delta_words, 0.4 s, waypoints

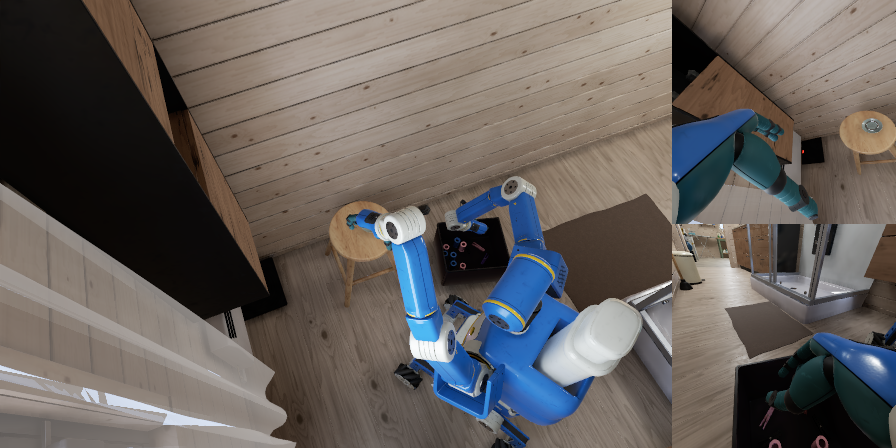R 524 1854 969, 28 81 52, 84 6 -54, 15, tips 15 26 125, 15 68 126, 6 43 74. L 12 1061 536, 0 100 0, 78 0 -63, 96, tips 15 12 123, 21 -106 124, 4 -106 125. Base. Camera 2152, -7 88 47, 100 8 0

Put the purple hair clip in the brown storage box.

done
